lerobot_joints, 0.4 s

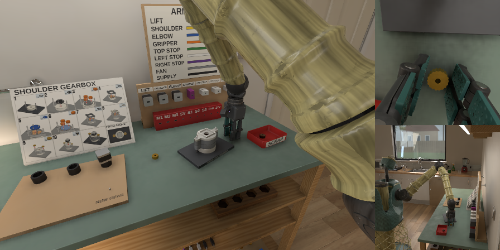R joints 147 37 -96 119 -122 44 -155, 15 -793 842, 0 0 -100, 17 -98 0, 32. Torso joints 527. Camera 365 -162 1263, -20 -86 -47, -97 24 -3
{"j1.pos": 147.0, "j2.pos": 37.3, "j3.pos": -95.6, "j4.pos": 118.7, "j5.pos": -121.9, "j6.pos": 44.4, "j7.pos": -154.6, "grip.pos": 29, "t1.pos": 526.9}

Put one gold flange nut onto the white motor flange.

{"j1.pos": 147.0, "j2.pos": 37.4, "j3.pos": -95.6, "j4.pos": 118.7, "j5.pos": -121.8, "j6.pos": 44.3, "j7.pos": -154.7, "grip.pos": 13, "t1.pos": 526.9}
